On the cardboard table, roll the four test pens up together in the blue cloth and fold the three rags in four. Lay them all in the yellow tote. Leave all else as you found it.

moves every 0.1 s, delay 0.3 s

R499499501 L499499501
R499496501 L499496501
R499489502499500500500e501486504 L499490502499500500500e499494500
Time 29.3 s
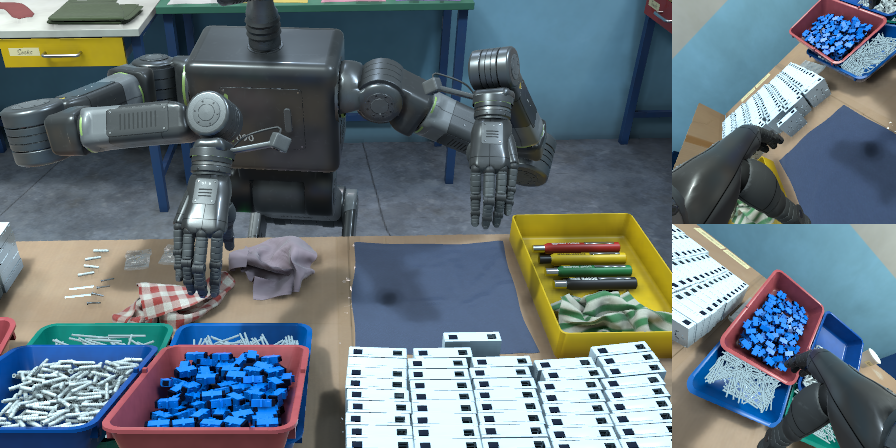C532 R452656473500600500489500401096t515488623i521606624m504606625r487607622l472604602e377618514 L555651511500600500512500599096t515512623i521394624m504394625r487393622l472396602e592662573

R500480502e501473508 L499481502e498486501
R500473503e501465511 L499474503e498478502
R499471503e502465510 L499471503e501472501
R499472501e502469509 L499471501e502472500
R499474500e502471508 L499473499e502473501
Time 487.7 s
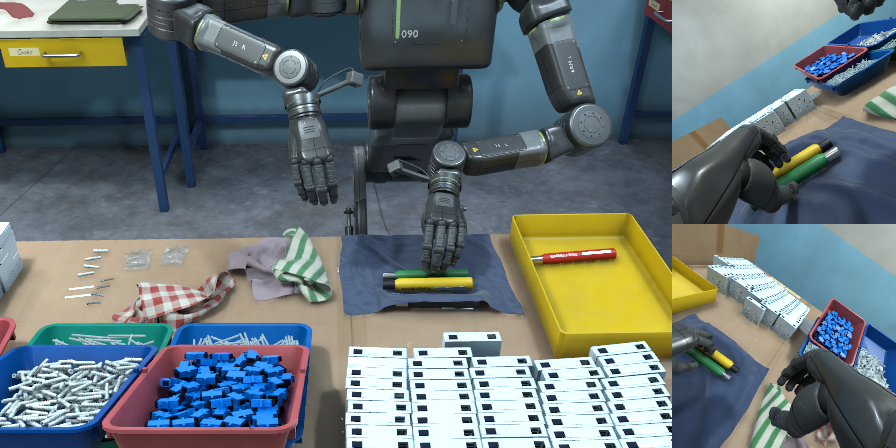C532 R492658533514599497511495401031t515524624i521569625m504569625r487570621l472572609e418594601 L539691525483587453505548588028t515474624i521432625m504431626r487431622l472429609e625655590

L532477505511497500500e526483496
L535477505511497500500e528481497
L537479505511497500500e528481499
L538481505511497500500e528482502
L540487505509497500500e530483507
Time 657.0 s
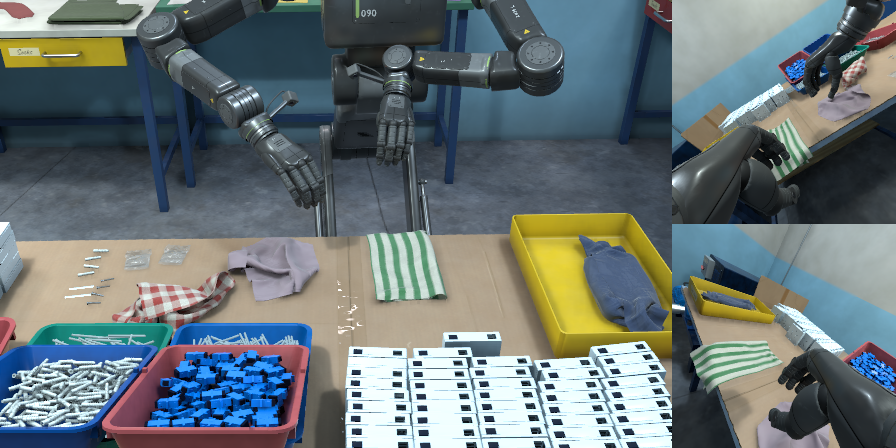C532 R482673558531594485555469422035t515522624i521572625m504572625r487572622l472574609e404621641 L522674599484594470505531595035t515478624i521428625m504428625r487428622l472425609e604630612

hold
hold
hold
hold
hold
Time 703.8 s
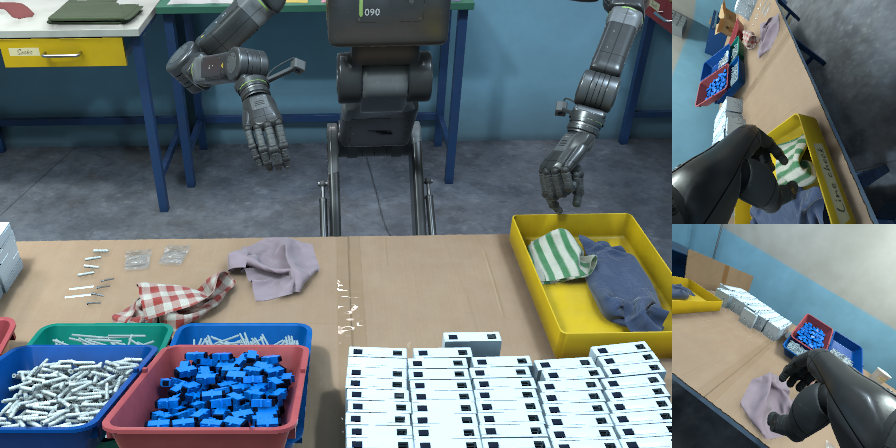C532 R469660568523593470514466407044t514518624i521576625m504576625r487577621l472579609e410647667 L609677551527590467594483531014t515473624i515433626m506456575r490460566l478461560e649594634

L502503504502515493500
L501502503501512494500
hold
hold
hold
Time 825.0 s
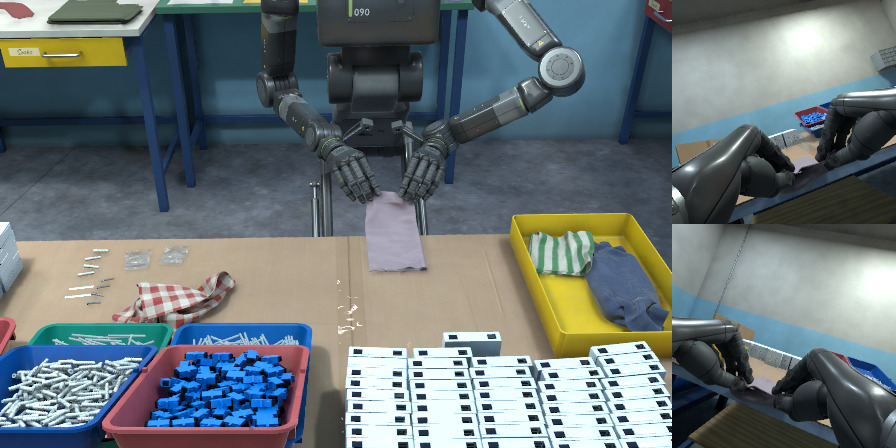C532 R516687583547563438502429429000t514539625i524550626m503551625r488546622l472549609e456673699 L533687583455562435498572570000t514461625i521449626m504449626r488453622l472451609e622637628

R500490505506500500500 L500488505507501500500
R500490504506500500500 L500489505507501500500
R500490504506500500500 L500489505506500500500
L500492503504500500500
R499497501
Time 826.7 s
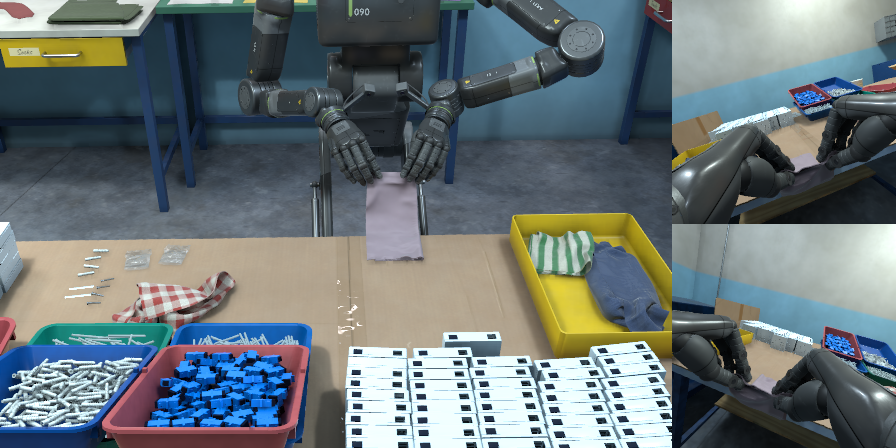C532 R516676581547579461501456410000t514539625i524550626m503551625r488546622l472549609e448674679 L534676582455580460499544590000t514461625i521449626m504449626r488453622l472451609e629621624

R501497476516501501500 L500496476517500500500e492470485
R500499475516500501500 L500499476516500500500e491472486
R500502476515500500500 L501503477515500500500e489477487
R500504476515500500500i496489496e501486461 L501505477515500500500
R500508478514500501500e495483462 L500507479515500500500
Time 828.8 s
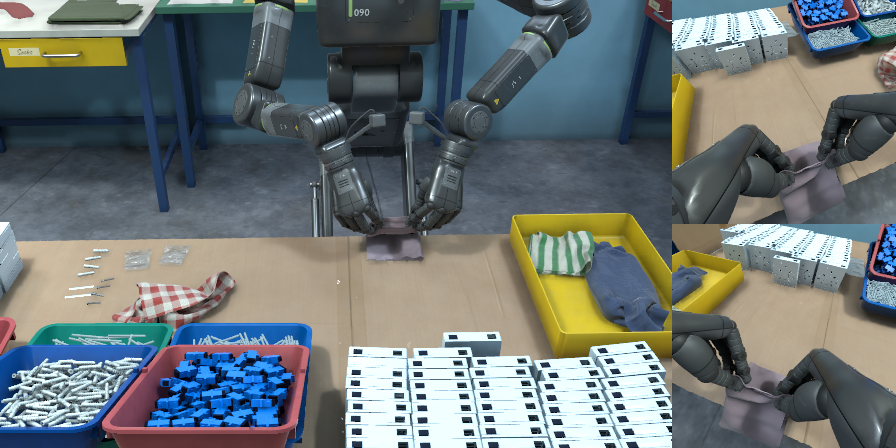C532 R516686550546585526502528404000t512539625i521551626m503551625r488546622l472549609e453657627 L534685550454585524498472596000t514461625i521449626m504449626r488453622l472451609e608597606

hold
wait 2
R499499500 L500499500
R499501499502500500500 L500501498501500500500
R500503497e500495494 L500503497502500500500
R500504496503500500500e500493492 L500504496503500501500
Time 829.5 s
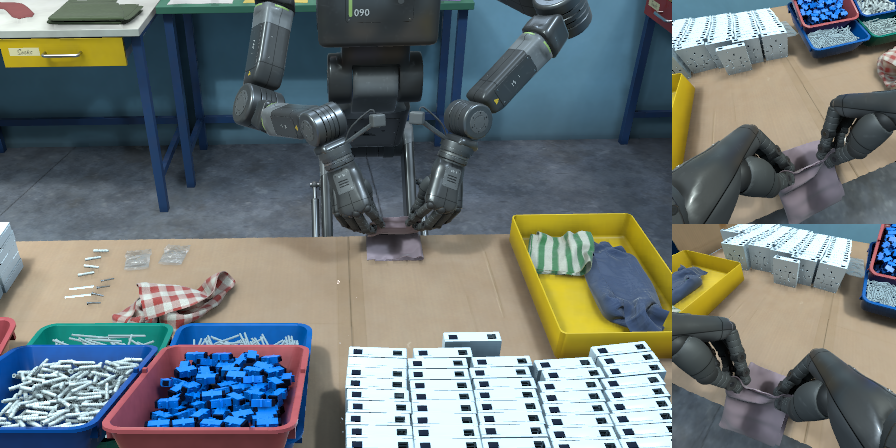C532 R516686550546585526502528404000t512539625i521551626m503551625r488546622l472549609e453657627 L534685551454585524498472596000t514461625i521449626m504449626r488453622l472451609e608597606

R499503496503500501500e500494493 L500503497503500501500
R500503497503500500500e502495494 L500504497503500500500
R500503497502500500500e502495494 L500504497502500500500
R500503497502500500500e501494494 L499503497502500500500
R500504498503500500500e502494494 L499504497503500500500
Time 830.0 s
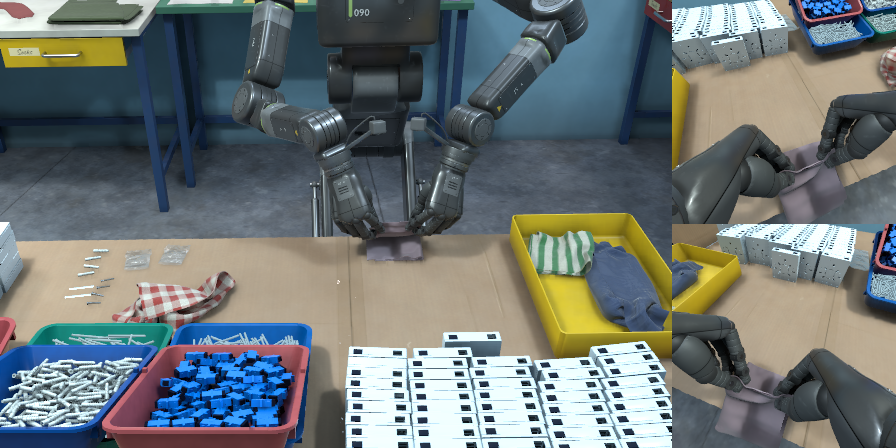C532 R516688548545584530502533406000t512539625i521551626m503551625r488546622l472549609e453654624 L534688549453584528498467594000t514461625i521449626m504449626r488453622l472451609e607600605

R499505498503500500500 L500504497503500500500
R499504497503500500500 L500504497503500500500
R500504498503501501500 L500505498503500500500
R500504498503501501500 L500505498503500500500
R500505498503500500500 L500504498503500500500
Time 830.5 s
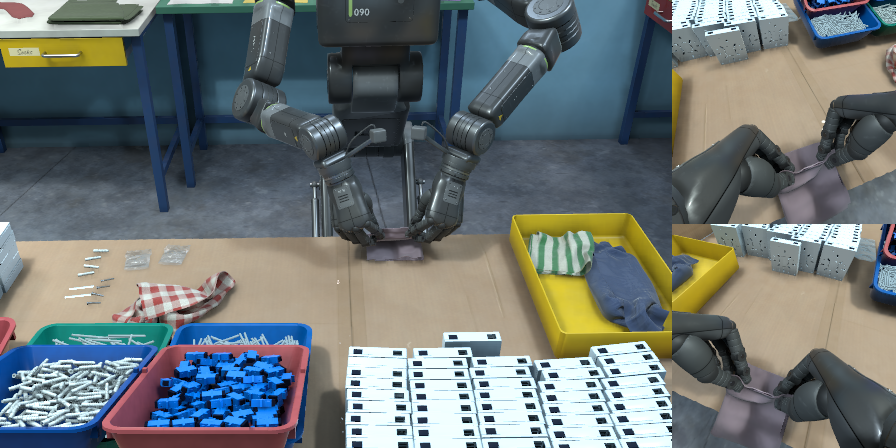C532 R516691547546582535502538408000t512539625i521551626m503551625r488546622l472549609e454652621 L534691547453582533498462592000t514461625i521449626m504449626r488453622l472451609e604604605

R500504498503500500500 L500504498503500500500
R499504498503500500500 L500505499503500500500
R499505499504500500500 L500505499503500501500
L499503500503500500500
R500500500 Le495500498
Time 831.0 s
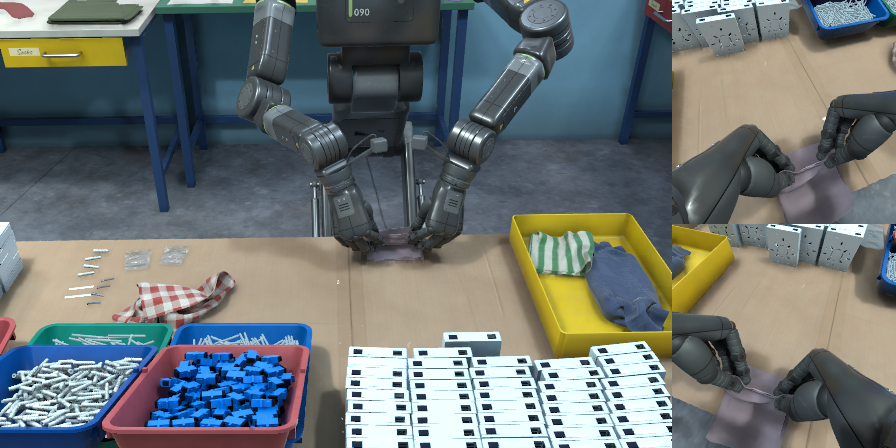C532 R516693545545580539501543410000t512539625i521551626m503551625r488546622l472549609e457650619 L534693546453580537498457590000t514461625i521449626m504449626r488453622l472451609e601609605

L500499501500500500500
R500499501
hold
hold
hold
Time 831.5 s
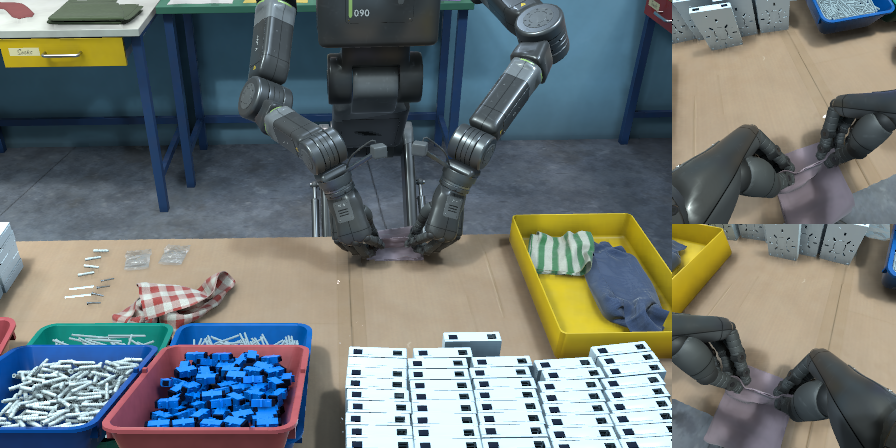C532 R516694545545579541502545411000t512539625i521551626m503551625r488546622l472549609e458650618 L534694545453579539498455589000t514461625i521449626m504449626r488453622l472451609e600610605

hold
hold
R500498502
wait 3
R498500500499500500500m501495498r500501500 L500498500t503479492l500499500
R498500499t504516495i500493497m501497498r500503500l500502500 L501498499499500499500t502485495i499508497m500503498r500498500l500498500
R498500498499500500500t503503498i500503499m501504499r499511501l499509501 L500498498t501498498i500495500m500496499r500492500l499490501
R499498496t503502499i500502500m501502500r500506500l500505500 L500498497t501498499i500499499m500498499r500494500l500495500
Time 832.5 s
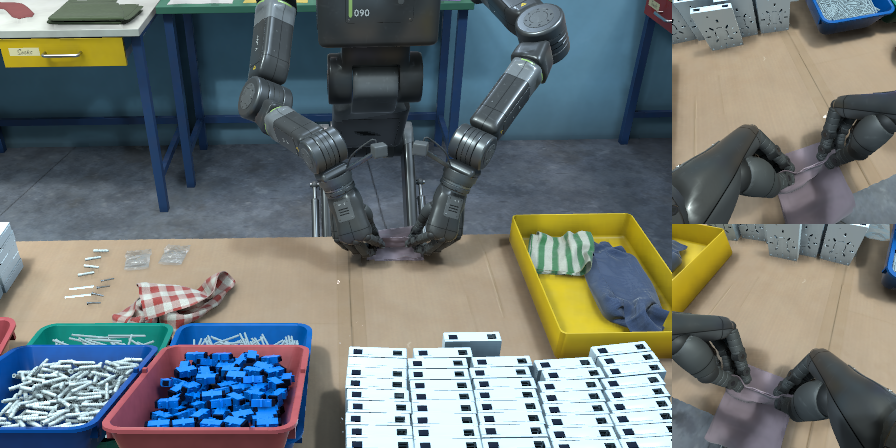C532 R516694545545579541502545411000t512539625i521551626m503551625r488546622l472549609e458650619 L534694545453579539498455589000t514461625i521449626m504449626r488453622l472451609e600610605

R499497496t503495499i500510500m501507500r500508500l500508500 L500497496t501505499i500493499m500493499r500492500l500491500
R500496496t502497500i500504499m500503501r500502499l501503499 L501497496t501503500i500497499m500496500r500497500l501497499
R500497497t501492500i500508499m500506500r500507499l500506500 L500497496t500508499i500492499m500492500r500492500l500494500
R500497496t500497500i500501500m500502500r500503500l500504500 L500497497t500503500i500497500m500497500r500496500l501497500
R500497496t500493500i500506500m500507500r500508500l500508500 L500497496t500508500i500493500m500493500r500492500l500492500
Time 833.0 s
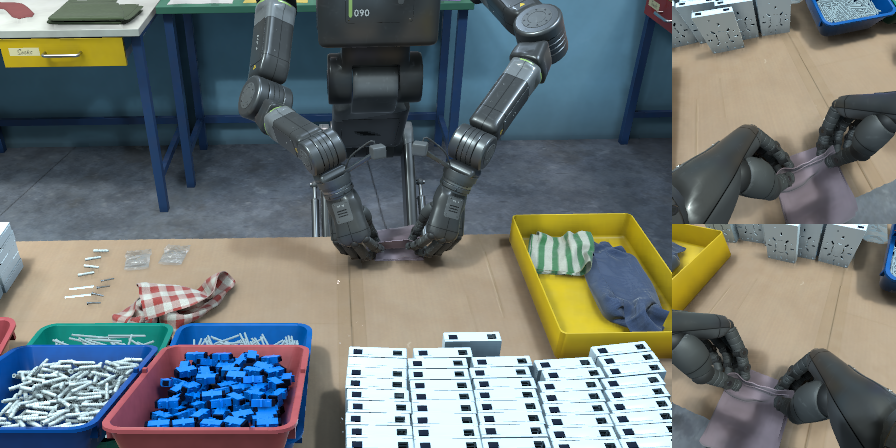C532 R516694543545580540502544410004t515538624i521557626m504556625r487556622l472557609e458649617 L534694543453580538498456590003t515462624i521444625m504444625r488445622l472442610e599610604

R500497496t499498500i500501500m500503500r500503500l500504500 L500497496t500504501i500497501m500497501r500496500l500495500
R500496496t500493500i500507500m500507500r500508500l500508500 L499496497t500508500i500492500m500492500r500491500l500491500
R500495496t500498500i500502500m500502500r500502500l500502500 L500495497t500503500i500497500m500498500r500497500l500497500
R500494497t500493500i500507500m500507500r500507500l500507500 L500494497t500507500i500493500m500493500r500493500l500493500
R500493497t500498500i500502500m500502500r500501500l500502500 L500493496t500502500i500498500m500498500r500498500l500498500
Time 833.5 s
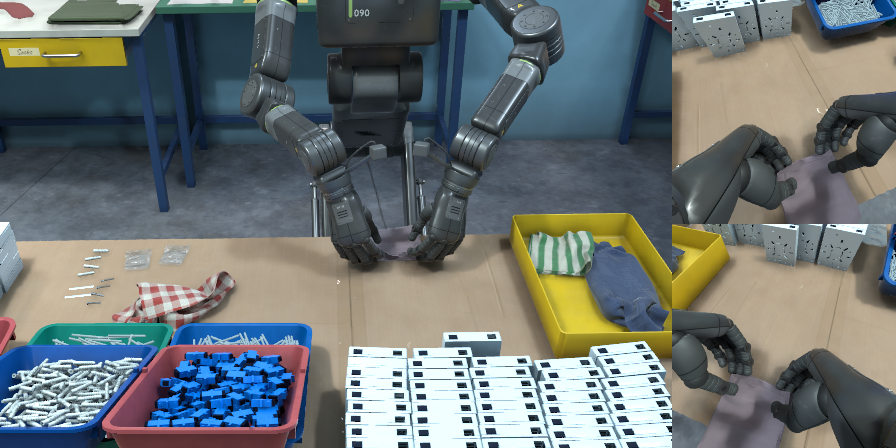C532 R516693541545580540502544410019t515530624i521564625m504564625r487564622l472566609e460647616 L535693541453580538498456590021t515471624i521435625m504435625r488435622l472433609e597611604

R500490497t500493500i500507500m500507500r500507500l500507500 L500489497t500507500i500493500m500493500r500493500l500493500
R500486498t500492500i500508500m500508500r500508500l501508500 L500486499t500507500i500493500m500493500r500494500l500493500
R500480502m500507500 L500481502i500494500m500494500
R500478504 L500478504
R500484504t500498500l500501500 L500484504r500499500e505488500
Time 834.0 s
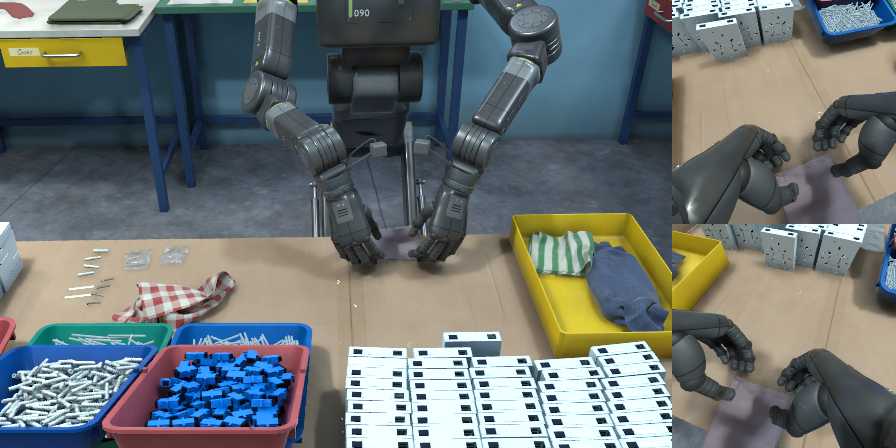C532 R516689539545580540502544410036t515522624i521573625m504573625r487573622l472575609e460645614 L534689539453580538498456590039t515480624i521426625m504426625r488426622l472424610e597609604

L500493502e500494500
hold
hold
hold
Lt500501500i499499500m500501500
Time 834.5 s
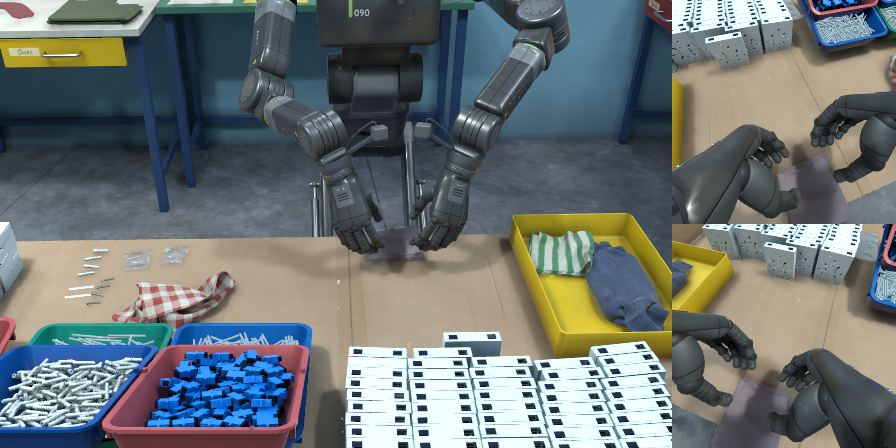C532 R516683540545580540501544410044t515518624i521577625m504576625r487577622l473579609e459644614 L535683540453580538498456590044t515483624i521424625m504424625r488423622l472421609e599604603

Lt500507501i498491502m500509497r500506498l501502500
Lt500517501i497481501m501525480r501522487l503516497
Lt500524500i495476499m502531459r502533467l506534483
Lt501522498i496481497m501521460r502529454l506537461
Lm501508475r502512462l504522456
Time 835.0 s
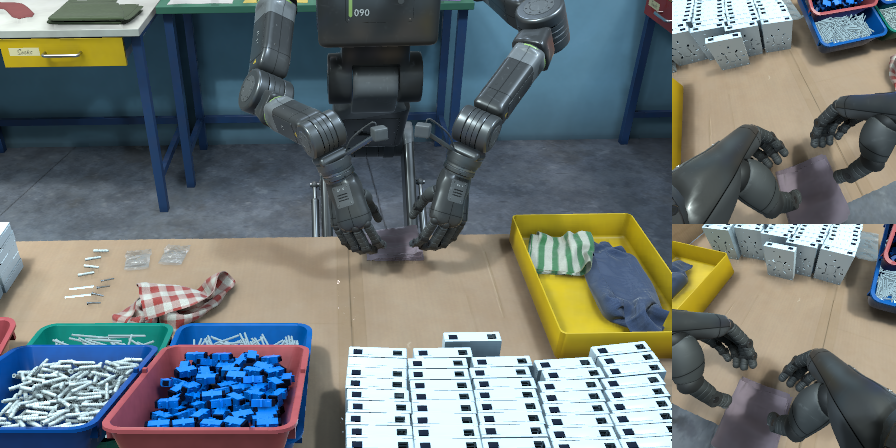C532 R516683540545580540502544410044t515517624i521577625m504576625r487577622l473579609e459644614 L535683540453580538498456590053t515494626i519409627m505443612r488439613l474432608e599604603

Lm501500488r501502479l501506473
Lm500500494l500500490
Lt500501500m500500496l501500498
R496495502498499500500 L500497505496500499500t500491501i500505501r500500498l500499496
R490490505495498501500 L499494512490500497500t500489501i500511501
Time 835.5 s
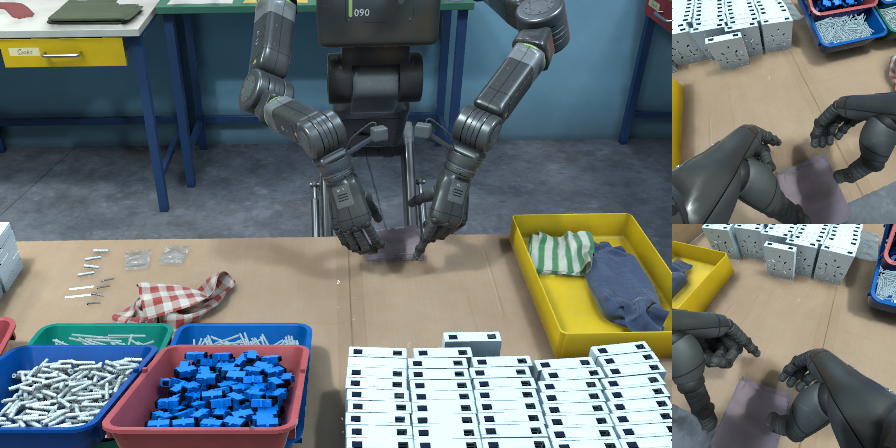C532 R516684540545580540502544410044t515517624i521577625m504576625r487577622l473579609e459644614 L535683539453580538498456590071t516512623i515395624m506456576r490460568l479462563e599604603

R484486508493498502500 L499490519486500496500t500486501i500511501
R482484509492498502500 L498490522485501496500i500512500
R482484508492497502500 L499491522485501497500i500513500e513476505
R483485508493497501500 L498492522485501497500i500513500e515491506
R484485508493497501500 L498492522485501496500t499498498i499506500e517501507
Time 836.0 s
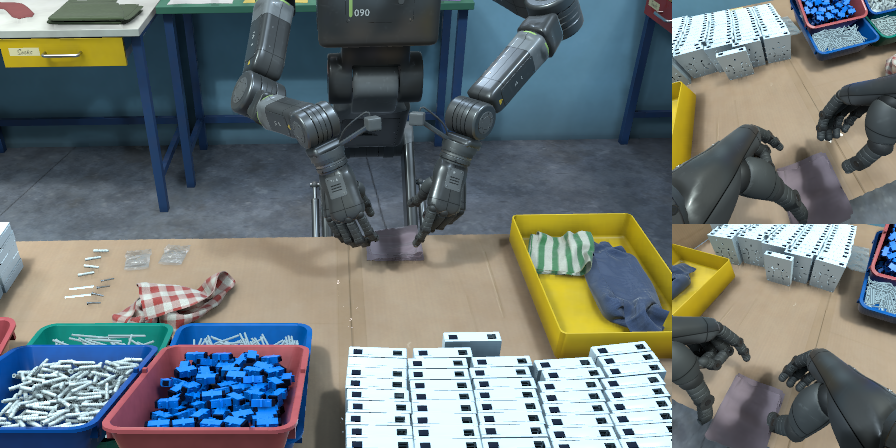C532 R510679542542584534503536407044t515517624i521577625m504576625r487577622l473579609e452647617 L535680545457587524497472596051t515498626i515408625m506457574r490460566l479461560e605594605

R484485508493498502500 L498490521484501496500t499492499i499503500e518508508
R483486508492498502500 L498492520484500496500t500499500i500502500e517514508
R483487509492497502500 L497495519484500497500t501495500i501509499m500500499r500500499l500500499e513519507
R483489511492497502500 L496500518484500496500t500497500i500501500m500499500r499500500l501500500
R482490512492497502500 L496504517484499496500t500496500i500498500
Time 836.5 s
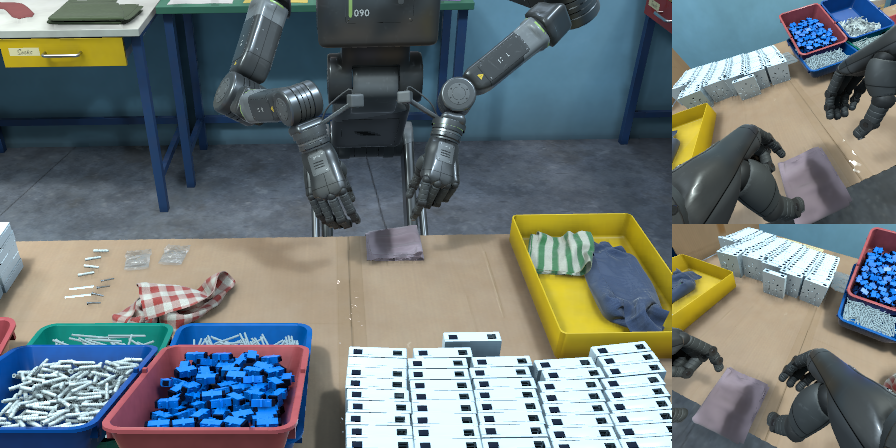C532 R502672545538589524506523403044t515517624i521577625m504576625r487577622l473579609e442649622 L534677555463593500498499600038t515491624i515420625m506457574r490460566l479461560e614594608

R482493513492497502500 L495507516484498496500t499500500i500496501m500500501l500500501
R482493512492497502500 L494508516485498496500t500497500
R483493512492497502500 L494508516485498495500e490523498
R482493513492497502500 L494509517484498495500r501500500e487523498
R482493513492497502500 L495509517484498495500e486524499
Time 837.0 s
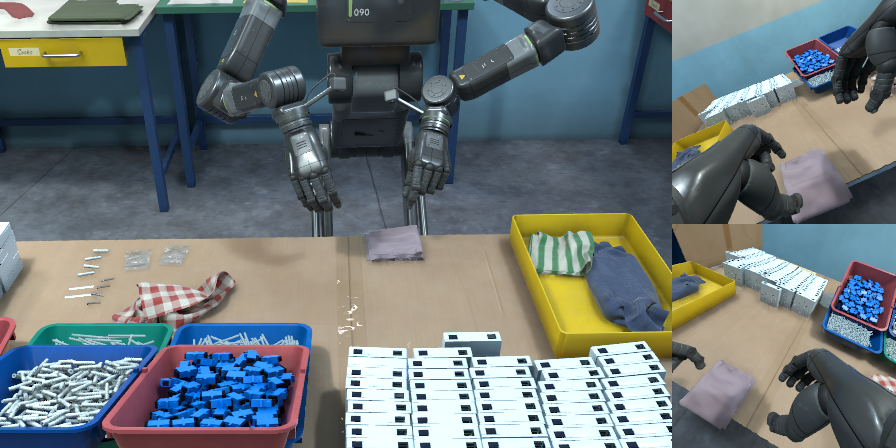C532 R492668551533594511511508401044t515517624i521577625m504576625r487577622l473579609e432650629 L532680563471591472496528596035t515488624i515421626m506456575r489460566l478461560e615606610

R482493513492497503500 L495509516485499496500e485525500
R483493513492497503500 L495510516485499496500e484525500
R483493513492497502500 L495509516485498495500
R483493513492497502500e477494520 L495510515485498495500
R483494513492497502500 L495512512485498496500e485534509
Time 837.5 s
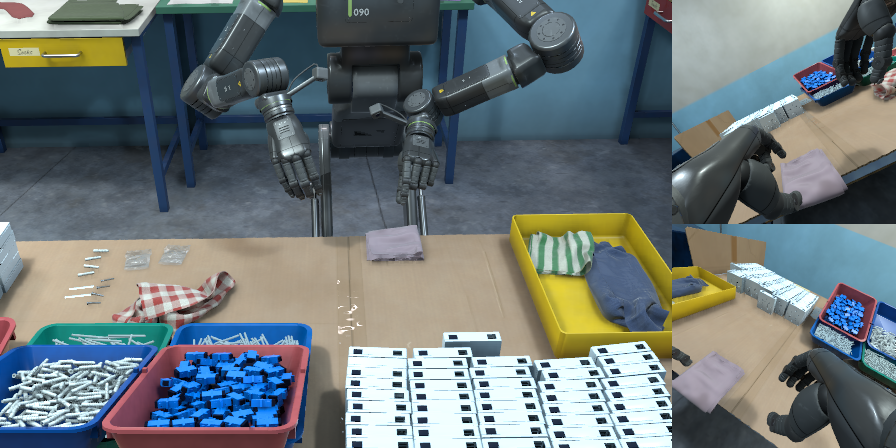C532 R483665556529596500516496401044t515517624i521577625m504576625r487577622l473579609e422651639 L530684570478583449497551586033t515486624i515421626m506456575r490460566l479461560e608619610

R482494513491497502500 L495514507484497496500e487539514
R482495513491497501500 L496517501485496496500e486540517
R482495513491497501500 L496519497485496496500e483537518
R482496512491497500500 L496521495485496497500e481535519
R482496512491497500500 L496521494485496497500e478533520
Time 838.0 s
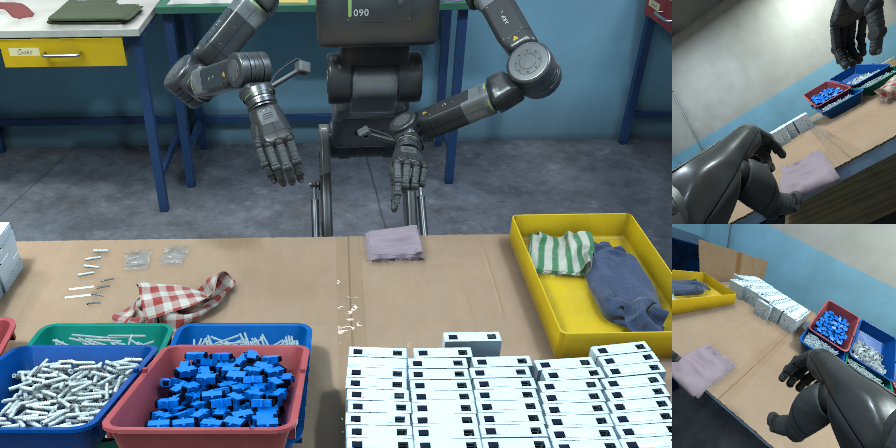C532 R474662562526596487521481404044t515517624i521577625m504576625r487577622l473579609e410648651 L527690573487568428498573569033t515486624i515421626m506456575r490460566l479461560e600636615

R481496512490497500500 L496522494485495497500e476532522
R486496510492498501500 L498516496488496497500e480524518
L499508499e490513510
R500498501 L501501499
hold
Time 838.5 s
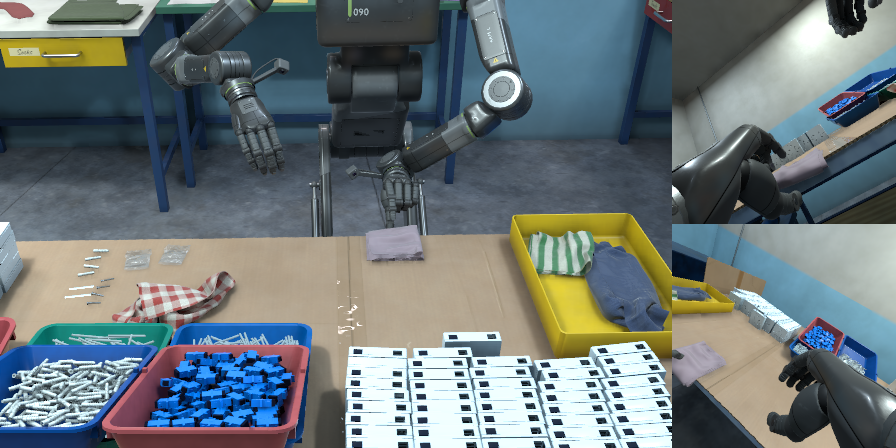C532 R464660568526592472526465410044t515517624i521577625m504576625r487577622l473579609e401642665 L525700570496547412499588547033t515486624i515421626m506456575r490460566l479461560e589652625

hold
hold
hold
hold
hold
R502499500 L502500499
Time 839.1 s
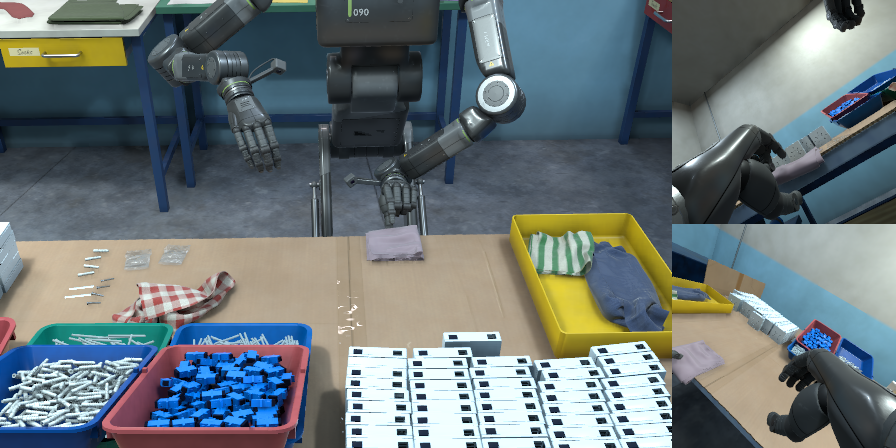C532 R464660568526593472526466410044t515517624i521577625m504576625r487577622l473579609e401642666 L525701570496547412499588547033t515486624i515421626m506456575r490460566l479461560e589653626

hold
R502499500
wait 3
L502497493e502501501
L503496486e504501502
L503495484e504500500
L501494488t500498500i500502500e501498498
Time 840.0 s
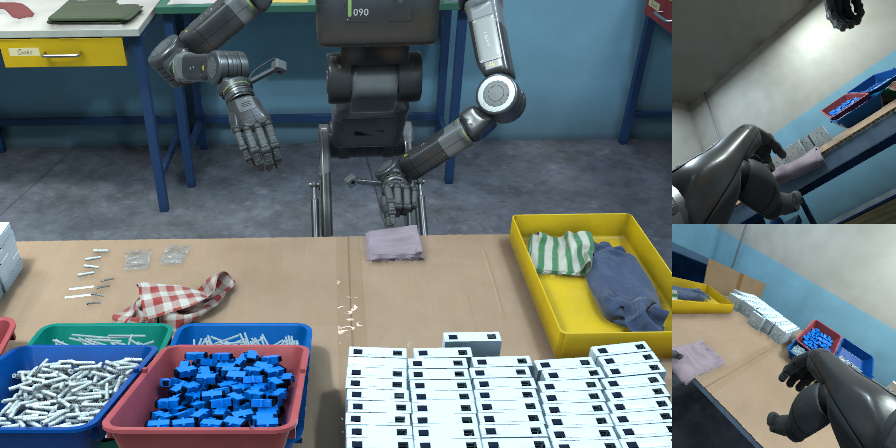C532 R464660568526593472526466410044t515517624i521577625m504576625r487577622l473579609e401642665 L525701569496547412499588547033t515486624i515421626m506456575r490460566l479461560e589653626

L501493493t500497500i500504500m500500499l500500499
L501493497t500492499i500509499m500500497r500500498l500500498
R501500500 L501494500t500496500i500503500m500500499r499500500l501500500
L500495501t500497500i500504499
L500496502t500494500i500508499m500500499r500500499l500500499
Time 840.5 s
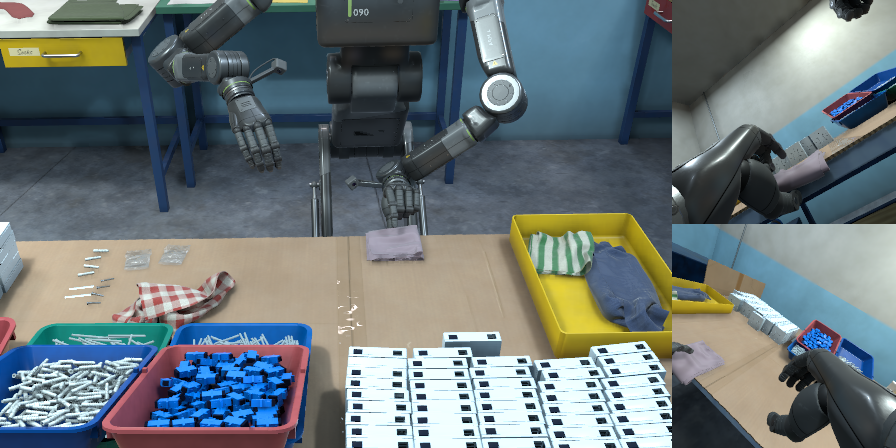C532 R464660568526593472526466410044t515517624i521577625m504576625r487577622l473579609e401642665 L526698563496547412499588547029t515484624i515424626m506456574r491460566l478461560e591652625

L501497502t500497500i500504500m500500501r500500501l500499500
L501498502t500496500l500500501
L501499502t500497500i500501500r500500501l500500501
Lt500499500i499500500
Lt500498500i500504500
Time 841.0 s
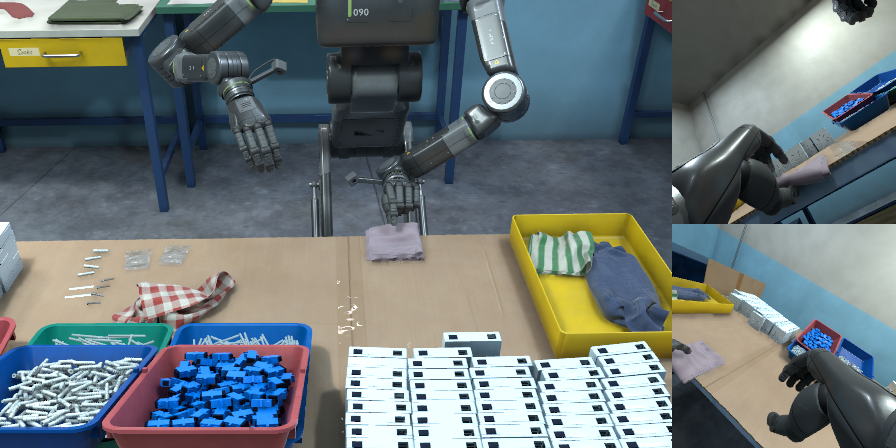C532 R464661568526593472526466410044t515517624i521577625m504576625r487577622l473579609e401642665 L526696564496547412499588547018t515477624i515431625m506457573r490460566l479461559e592651625

Lt499500500i500499500
hold
Lt500501500
L501500501t501499500i500501500
L500501501t501494499i500506499m500500499r500500499l501500499
L500502502t500495500i499504500m500500501r500500499l501500500
L500501502i500503500m500500501r500501500
